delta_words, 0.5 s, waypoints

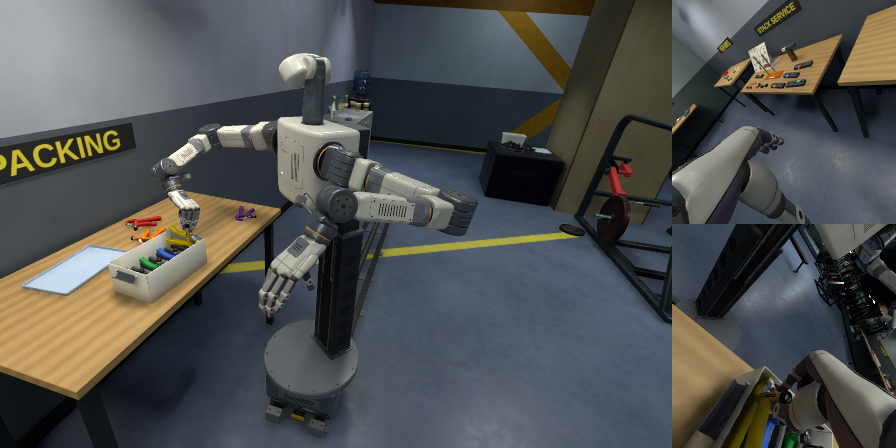R -507 610 1137, -9 97 -23, 94 1 -33, 4, tips 16 33 124, 16 59 126, 6 45 63, -10 43 56, -22 42 51. L -68 465 590, 0 100 -1, 76 0 65, 96, tips 15 12 123, 21 -106 124, 4 -106 125, -13 -107 122, -28 -104 102. Base. Camera 767, 3 44 90, 100 -7 0

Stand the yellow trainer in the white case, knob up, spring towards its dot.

R down 50 tipaway 0 close 4t501512496i501489497m500500500r500500500l501500501 L right 0 B500500500
